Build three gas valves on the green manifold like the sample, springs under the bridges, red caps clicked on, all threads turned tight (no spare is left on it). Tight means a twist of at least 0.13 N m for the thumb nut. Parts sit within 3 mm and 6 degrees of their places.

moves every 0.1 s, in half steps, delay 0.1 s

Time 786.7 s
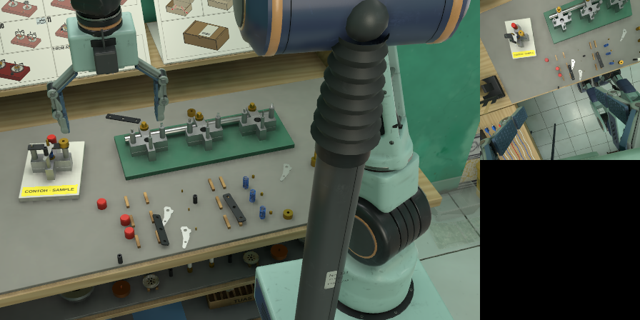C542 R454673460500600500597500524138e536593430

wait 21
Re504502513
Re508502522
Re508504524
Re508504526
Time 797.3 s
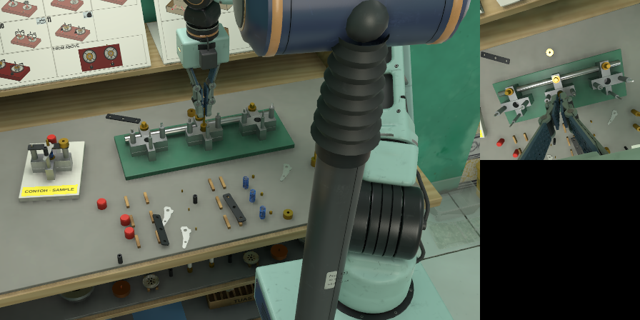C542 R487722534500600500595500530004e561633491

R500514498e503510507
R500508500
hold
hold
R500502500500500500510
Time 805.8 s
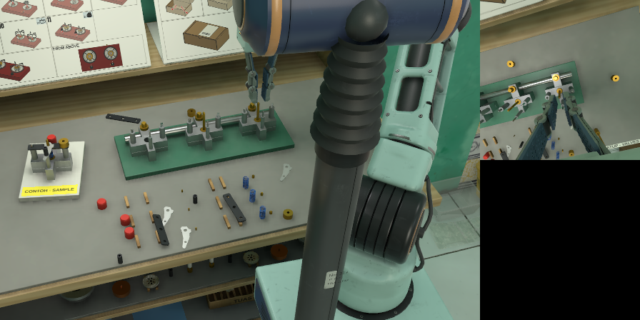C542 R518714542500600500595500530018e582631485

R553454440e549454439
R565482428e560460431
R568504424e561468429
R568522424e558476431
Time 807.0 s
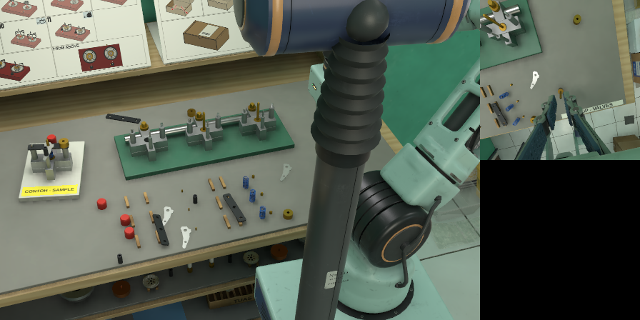C542 R552722504500600500595500530018e611617449

R500502500
hold
hold
R500522500
R500540500
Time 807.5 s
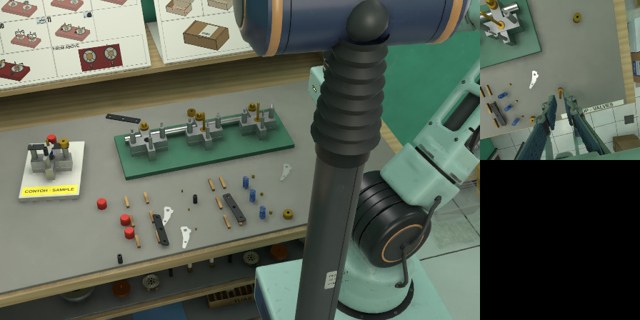C542 R552723504500600500595500530018e611618451

R500538500
R500522500
R500510500
hold
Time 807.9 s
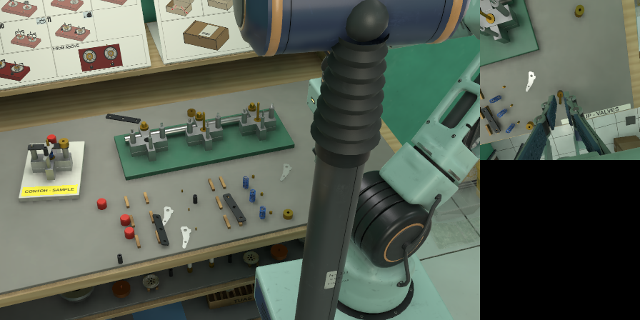C542 R552730504500600500595500530018e610619454

hold
R500500500500500500482
hold
hold
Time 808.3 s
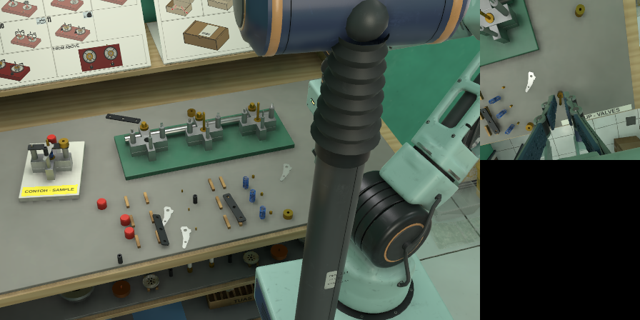C542 R552730504500600500595500530010e610619454

hold
hold
hold
R498496500
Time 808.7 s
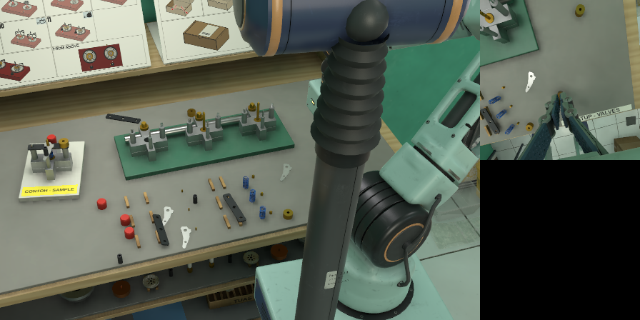C542 R552730504500600500595500530004e610619454

R489480502e499496496
R475460506e490490498
R445452511e471484517
R416450518e451484536
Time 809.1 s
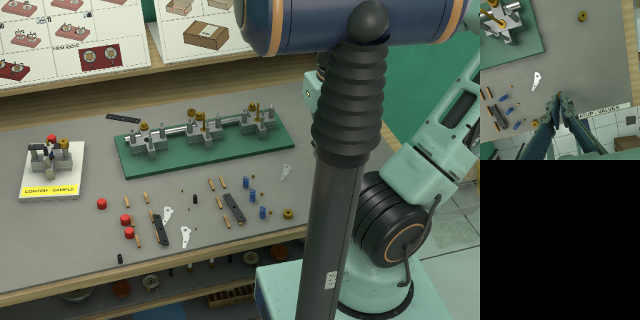C542 R545723506500600500595500530004e607617455

R401454522e441488547
R397456521e437492548
R399462521e435496548
R397464521e433500547
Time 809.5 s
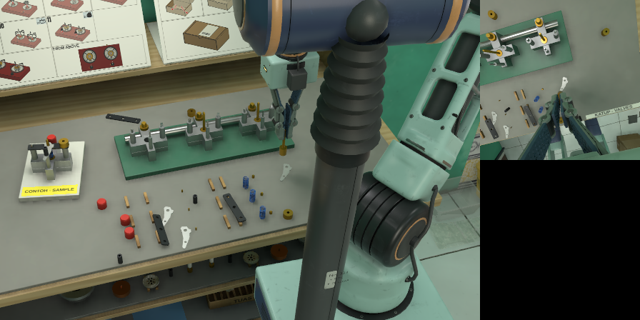C542 R526714510501600499595500530004e596615463

R397468521e429504547
R393468522e425508546
R395474523e422514543
R395476523e418518543
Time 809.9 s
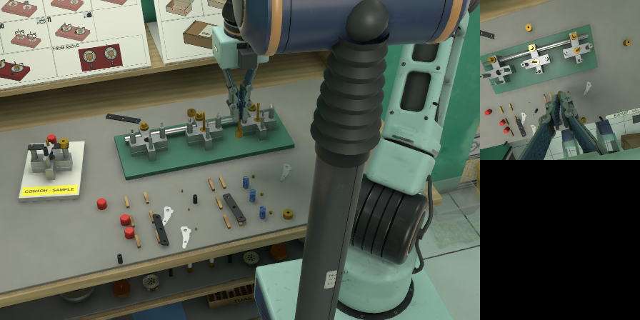C542 R500706515500600499595500530004e575617476

R395480523e416520538
R393484522e411526535
R390494524e405534533
R393504522e404540528
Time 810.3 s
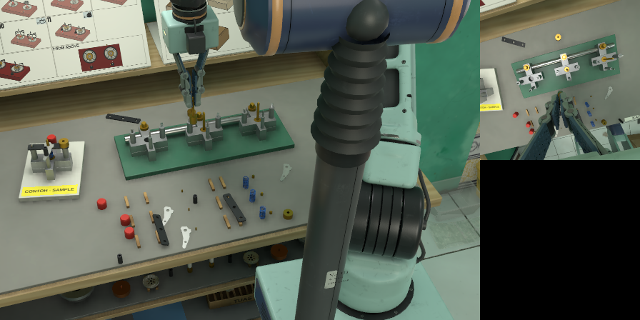C542 R476703520501600499595500530004e555624485

R401524522e409544523
R413544520e419548521
R447558511e453538516
R479560505e484528513
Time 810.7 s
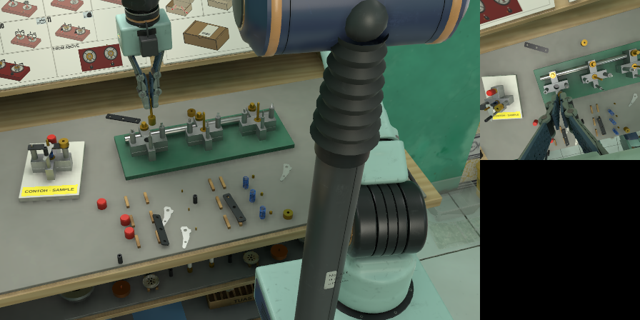C542 R459709524501600499595500530004e540632489

R498542502
R502522502
R500508500
R500504500
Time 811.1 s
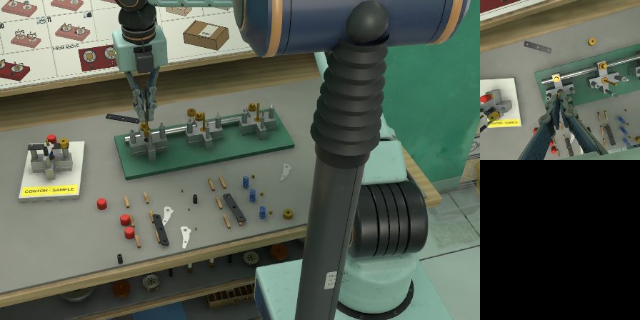C542 R457717524500600500595500530004e537636491

hold
hold
R500504498
R500508498
R500510500
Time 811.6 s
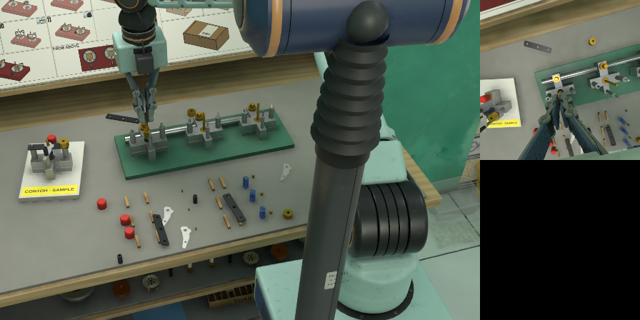C542 R457718524500600500595500530004e537636491

R500510502
R500516502
R500520500
R500520500
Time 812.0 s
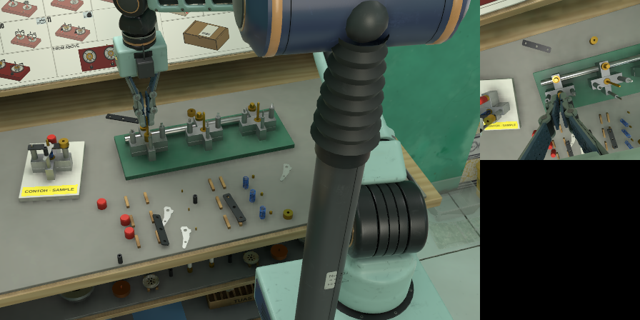C542 R457721524500600500595500530004e537637491

R500514500
R500508500
hold
hold
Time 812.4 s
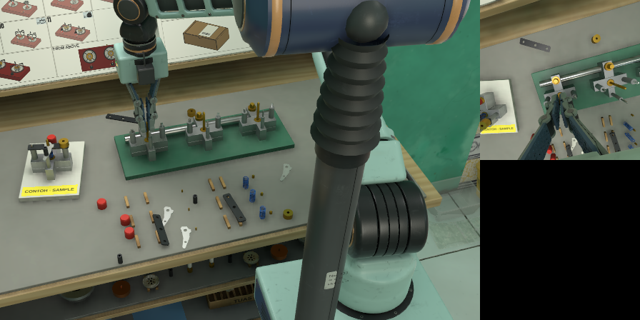C542 R457724524500600500595500530004e537638492

R500500500500500500510
R500500500500500500508
hold
hold
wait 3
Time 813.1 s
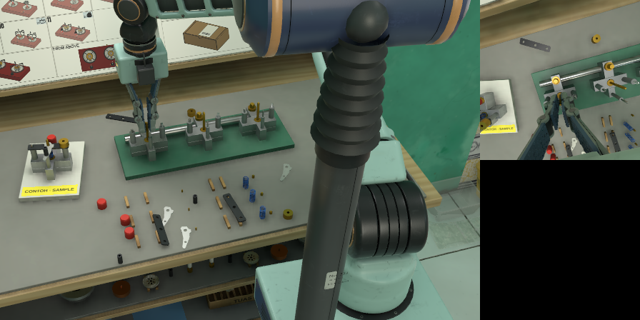C542 R457724524500600500595500530013e537638492

hold
R500496500
R500472500
R502444498500500500509e505482493
R516420491
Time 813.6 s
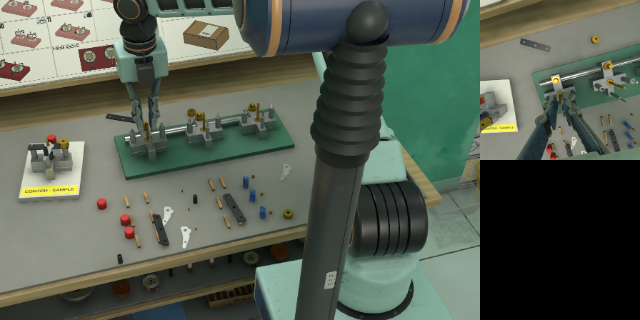C542 R457720524500600500595500530014e538636491

R534418479
R561442462
R584478447e586448472
R591508444e590458473
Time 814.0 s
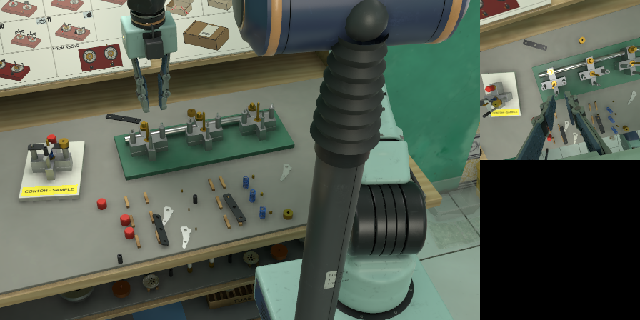C542 R467706518500600501595500530023e551624485

R591524444e586464470
R591536442e581470467
R589542444e573476466
R586546446e567480467
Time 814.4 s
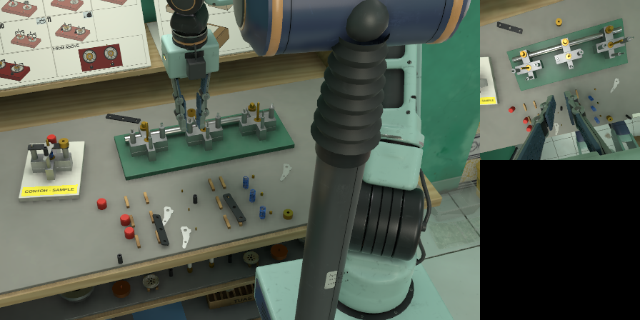C542 R487712506499600501595500530023e569616477

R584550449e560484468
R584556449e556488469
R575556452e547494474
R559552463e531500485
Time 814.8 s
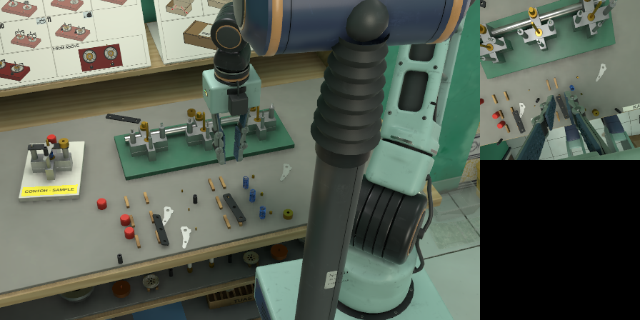C542 R504722495500600501595500530023e579614471

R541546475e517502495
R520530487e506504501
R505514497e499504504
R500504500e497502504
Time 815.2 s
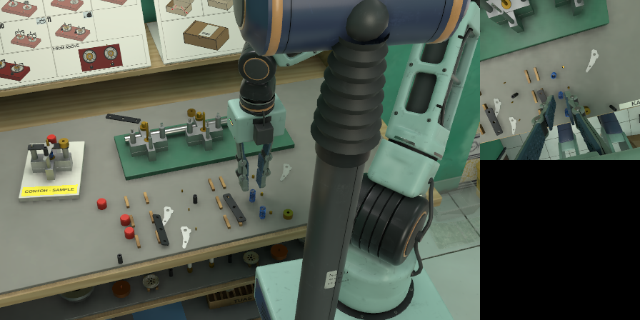C542 R513731489500600500595500530023e584614469

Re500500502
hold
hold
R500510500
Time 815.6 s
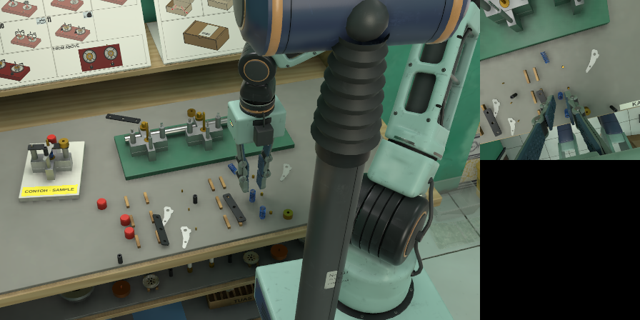C542 R513732489500600500595500530023e584614469

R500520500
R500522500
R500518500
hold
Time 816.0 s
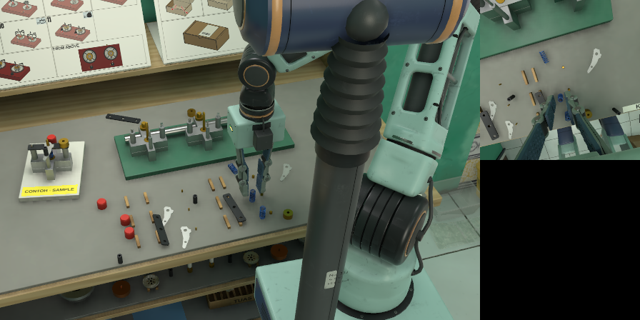C542 R513735490500600500595500530023e583615471

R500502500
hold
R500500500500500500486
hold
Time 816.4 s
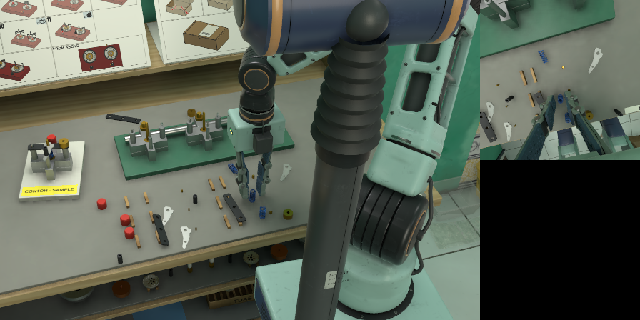C542 R513736489500600500595500530023e582615472

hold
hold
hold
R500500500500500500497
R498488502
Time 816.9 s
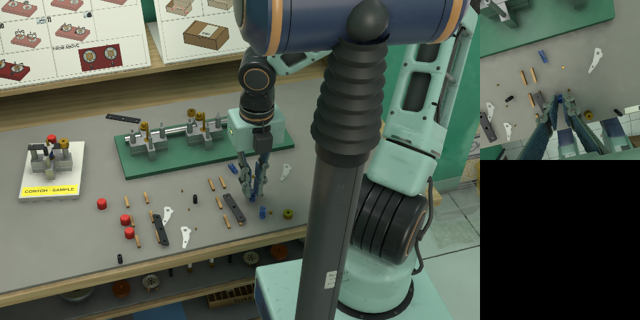C542 R513736489500600500595500530012e582615472

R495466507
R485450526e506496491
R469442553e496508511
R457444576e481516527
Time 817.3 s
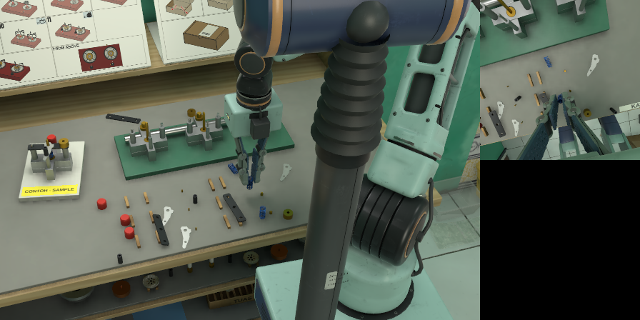C542 R510726495500600500595500530012e583615471

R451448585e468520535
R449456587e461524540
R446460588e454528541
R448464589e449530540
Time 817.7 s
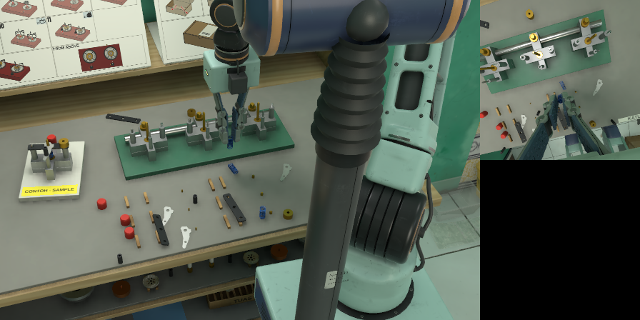C542 R499716514500600499595500530012e574620480

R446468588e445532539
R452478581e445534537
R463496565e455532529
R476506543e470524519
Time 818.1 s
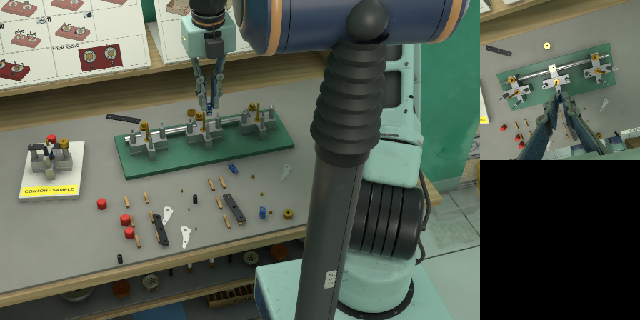C542 R489711531500600499595500530012e563628488

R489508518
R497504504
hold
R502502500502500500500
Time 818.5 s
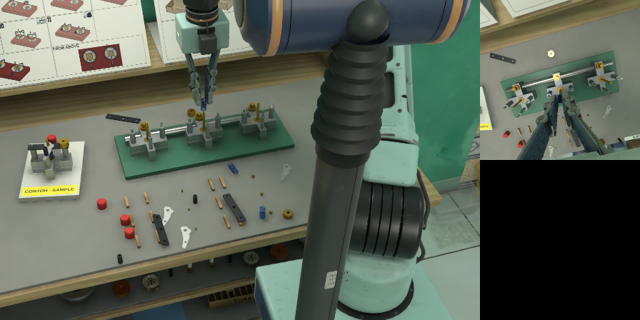C542 R487712534500600499595500530012e561629489

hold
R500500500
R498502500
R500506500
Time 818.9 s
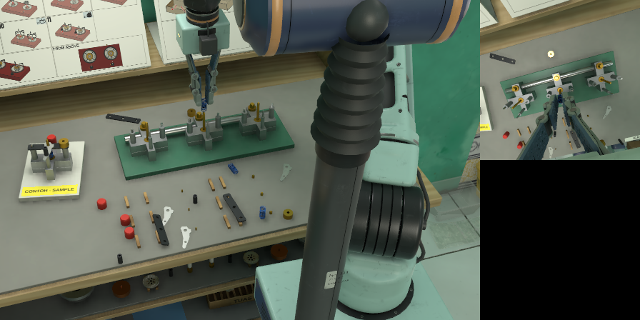C542 R487713534500600500595500530012e561629489

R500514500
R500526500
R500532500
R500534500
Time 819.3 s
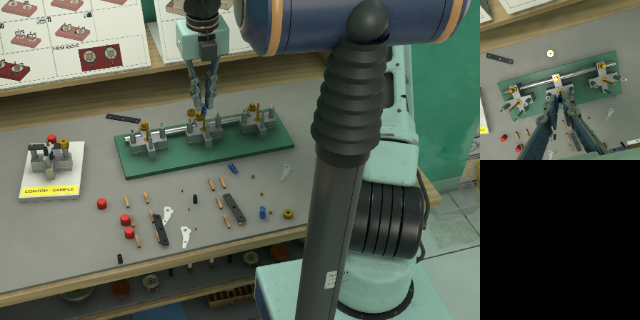C542 R487718534500600500595500530012e561631490

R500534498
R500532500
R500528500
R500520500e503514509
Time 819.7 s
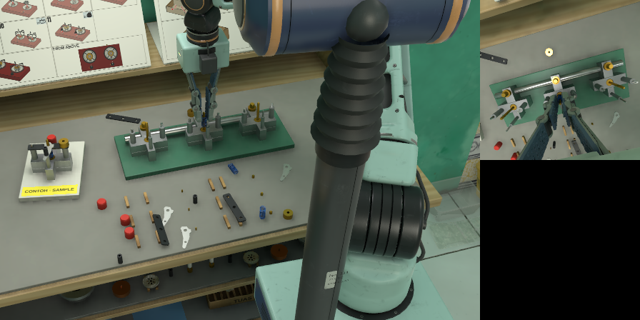C542 R487725534500600500595500530012e561633491

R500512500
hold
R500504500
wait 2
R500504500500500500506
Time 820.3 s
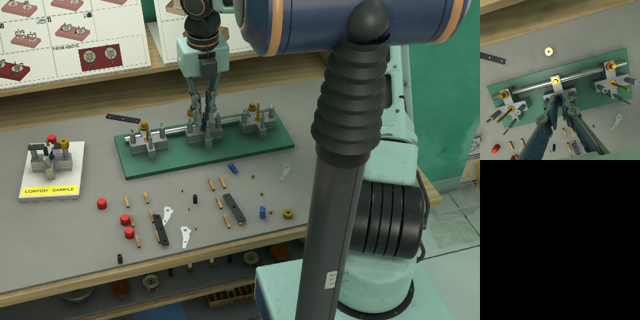C542 R487726534500600500595500530012e561634492

hold
hold
hold
R500484500
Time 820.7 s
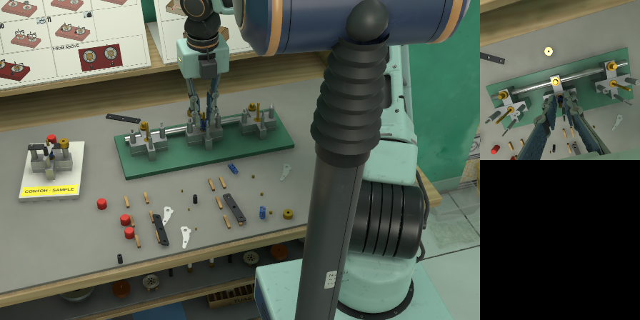C542 R487726534500600500595500530018e561634492

R500458500
R506438491500500500506
R517430474
R532450453e538458466
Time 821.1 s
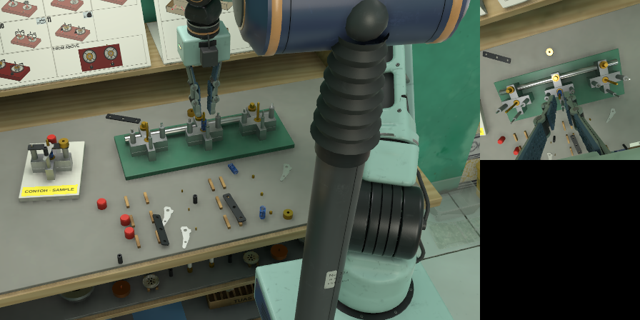C542 R489715531500600500595500530024e563628487

R547490429e555462463
R554526420e557468463
R555540418e553472462
R552548422e546478467
